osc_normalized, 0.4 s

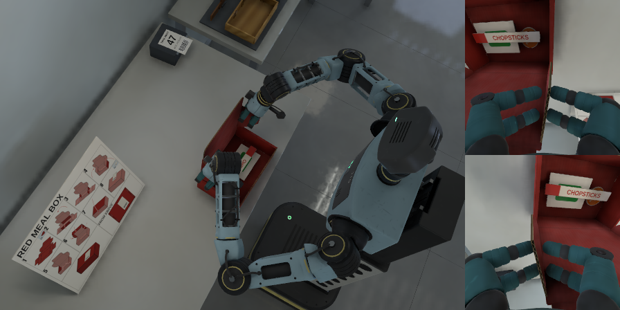R 486 -122 193, 26 12 -96, -5 99 11, 8, tips 19 -16 108, 19 8 106, -19 13 108, -19 -11 108. L 496 117 194, 25 -14 -96, 12 99 -11, 8, tips 19 15 107, 19 -8 106, -19 -11 108, -19 12 108. Base. Camera 327 604 1594, 9 -38 -92, -87 -47 11

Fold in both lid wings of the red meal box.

[0.008, -0.158, 0.212, 0.036, 0.036, 0.193, 0.52, 0.000, -0.010, 0.012, 0.000, 0.012, 0.013, 0.000, 0.002, 0.006, 0.000, -0.001, 0.008, 0.021, 0.156, 0.211, -0.033, 0.037, -0.187, 0.53, 0.000, 0.007, 0.007, 0.000, -0.014, 0.011, 0.000, 0.000, 0.000, 0.000, 0.000, 0.007, 0.000, 0.000, 0.000]
